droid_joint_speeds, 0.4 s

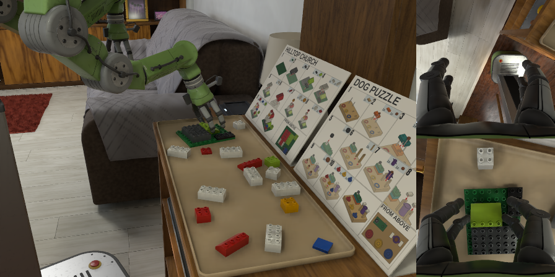R joints -22 -11 48 57 141 90 -84, 547 -62 42, 37 -7 -93, -16 -99 1, 76, tips 18 -46 147, 18 46 147, -18 39 147, -18 -38 147. L joints 22 -38 83 69 65 -153 133, 392 321 190, 0 0 -100, 0 -100 0, 126, tips 18 74 147, 18 -74 147, -18 -74 147, -18 74 147. Torso joints 744. Base. Camera -147 -1058 523, 52 75 -41, 83 -56 0

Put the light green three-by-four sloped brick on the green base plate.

[0.00, 0.00, 0.00, 0.00, 0.00, 0.00, 0.00, 0.40, 0.000, 0.000, 0.000, 0.000, 0.000, 0.000, 0.000, 0.048, -0.001, 0.000, -0.044, -0.001, 0.00, 0.00, 0.00, 0.00, 0.00, 0.00, 0.00, 0.00, 0.000, 0.000, 0.000, 0.000, 0.000, 0.000, 0.000, 0.000, 0.000, 0.000, 0.000, 0.000, 0.000, 0.000, 0.000, 0.000]
